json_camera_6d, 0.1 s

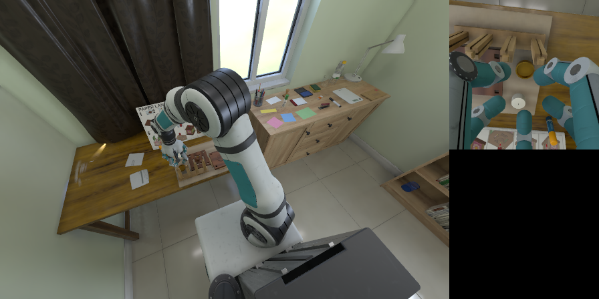R -251 50 806, 0 60 80, -90 -35 27, 46, tips 0 -35 145, 28 -9 144, 17 24 144, -17 24 144, -28 -9 144. Base. Head -22 53. Camera 1620, 0 -60 -80
{"arm": {"position": [-0.251, 0.050, 0.806], "rotation": [-0.440, 0.718, -0.540, -0.898, -0.350, 0.266], "gripper": 0.046, "thumb": [0.000, -0.035, 0.145], "index": [0.028, -0.009, 0.144], "middle": [0.017, 0.024, 0.144], "ring": [-0.017, 0.024, 0.144], "little": [-0.028, -0.009, 0.144]}, "base": [0.000, 0.000, 0.000], "head": [-0.381, 0.928]}

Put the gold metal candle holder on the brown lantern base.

{"arm": {"position": [-0.256, 0.058, 0.813], "rotation": [-0.461, 0.711, -0.531, -0.887, -0.370, 0.276], "gripper": 0.056, "thumb": [0.000, -0.037, 0.147], "index": [0.035, -0.011, 0.146], "middle": [0.022, 0.030, 0.146], "ring": [-0.022, 0.030, 0.146], "little": [-0.035, -0.011, 0.146]}, "base": [0.000, 0.000, 0.001], "head": [-0.380, 0.928]}
